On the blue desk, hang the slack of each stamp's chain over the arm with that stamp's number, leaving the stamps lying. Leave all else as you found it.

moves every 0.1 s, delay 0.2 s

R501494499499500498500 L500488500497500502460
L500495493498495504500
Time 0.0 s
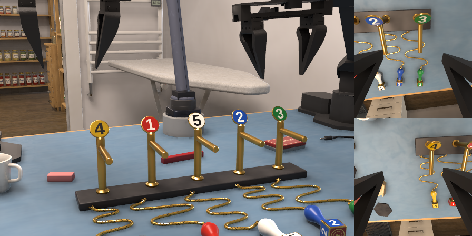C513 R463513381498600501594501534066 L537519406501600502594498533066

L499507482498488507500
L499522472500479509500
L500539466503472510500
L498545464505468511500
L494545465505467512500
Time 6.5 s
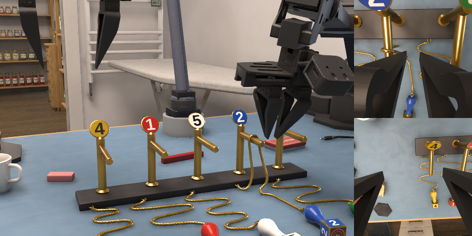C513 R463513381499600501594501534066 L534542398483597519594511532014

L520519484489535497500
L509507491489529499500
L501494496491518500500
L496479496492510502500
hold
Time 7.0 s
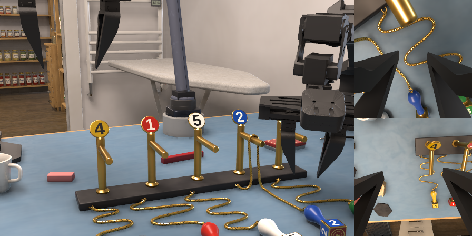C513 R463513381499600501594501534066 L544555390494599513598508481031

hold
L496477497
hold
hold
hold
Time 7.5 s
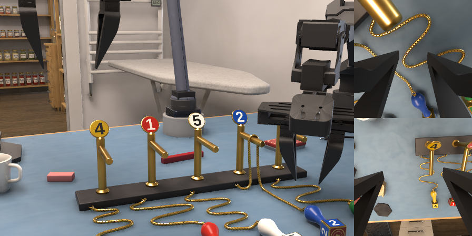C513 R463513381499600501594501534066 L544556390496599511596507473031

hold
L495483499495500502500
L494489500495499501500
L493494500
L493497500
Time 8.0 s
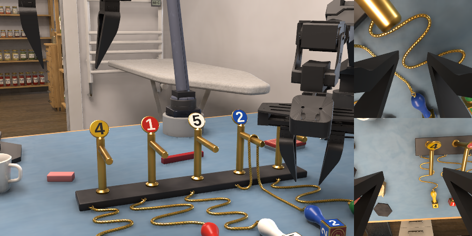C513 R463513381499600501594501534066 L545557390496599511596507473031

L494500500497500501500
L496503499498501501469
L497500499
L497499499
hold
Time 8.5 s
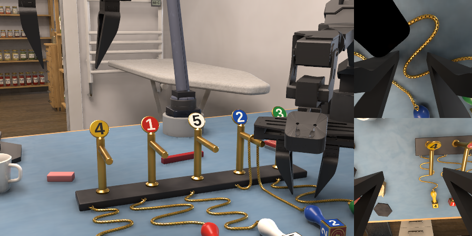C513 R463513381499600501594501534066 L544562390496599510596506474026

hold
hold
L493495501499500501500
L495484497500496502500
L496470494501490502500
L496454496503479502500
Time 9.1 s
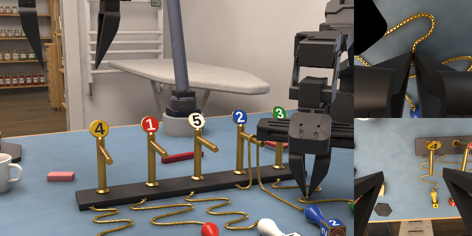C513 R463513381499600501594501534066 L545562390497600509597506474002

L497440500505468503500
L498430507506459503500
L497425513507457504500
L494429518506463504500
L490431519503473504500
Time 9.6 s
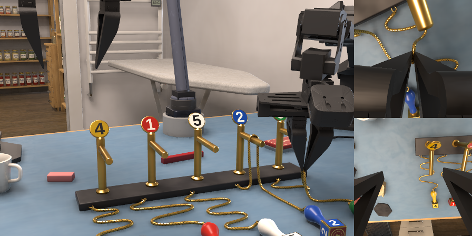C513 R463513381499600501594501534066 L543550391492599515600507506002

L491446515500485504500
hold
hold
hold
L497478502
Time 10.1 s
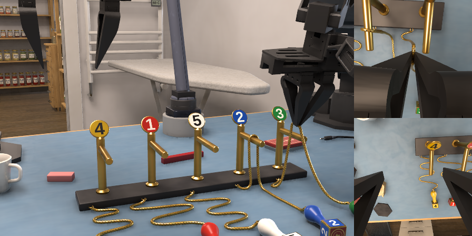C513 R463513381499600501594501534066 L542535397485597521591505542002

hold
hold
L504478503495500502500
L511479505494500502500
L516481509494499503500
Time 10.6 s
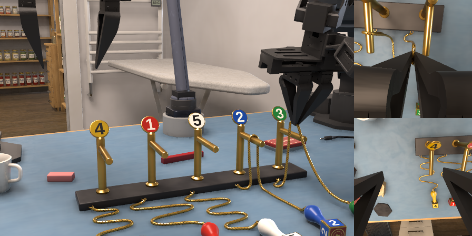C513 R463513381499600501594501534066 L541535397485597521591505542002

L519486512495498503500
L519495515498495503500
L517501517499493503500
L511502516500493503500
L507500513499493503500
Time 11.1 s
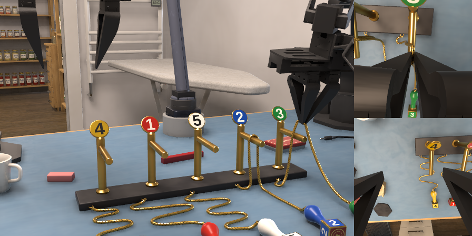C513 R463513381499600501594501534066 L546537402484597520590505543002

L504495507
hold
L502485499497498502500
hold
hold
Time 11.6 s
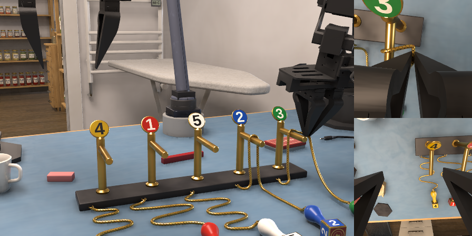C513 R463513381499600501594501534066 L549543407482596522587505549002

hold
hold
R512505488500496499478 L501483496497499502512
R522517478502492500500 L502482494497500502518
R533533469503488500500 L508470490
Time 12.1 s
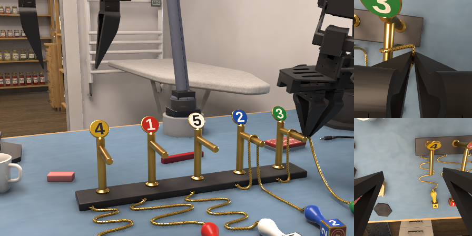C513 R463513381499600501594501534066 L549543407482596522587504550002

R536544466504486500500 L515455485496500502540
R536552467505484500500 L523437483495500502540
R534558471505483501500 L528427485495500502537
R531562478505482501500 L527435493496500501500
R527564485505482501500 L522449500
